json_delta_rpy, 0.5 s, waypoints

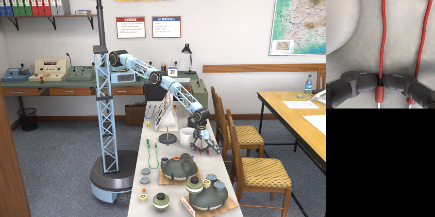R 519 -803 3, 1 0 -100, 91 -41 1, 8, tips 0 -17 157, 30 121 160, 0 14 160, -30 124 157. Camera -158 -2461 1024, 22 90 -36, 97 -24 -2

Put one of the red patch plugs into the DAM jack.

{"arm": {"position": {"x": -0.2, "y": 0.1, "z": -0.5}, "rotation": {"roll": 0.0, "pitch": -0.1, "yaw": 0.0}, "grip": 0.00, "thumb": {"thumb_x": 0.0, "thumb_y": 13.7, "thumb_z": -8.0}, "index": {"index_x": 0.0, "index_y": -3.6, "index_z": 3.0}, "middle": {"middle_x": 0.0, "middle_y": -22.7, "middle_z": -14.0}, "ring": {"ring_x": 0.0, "ring_y": -6.8, "ring_z": 5.8}}}
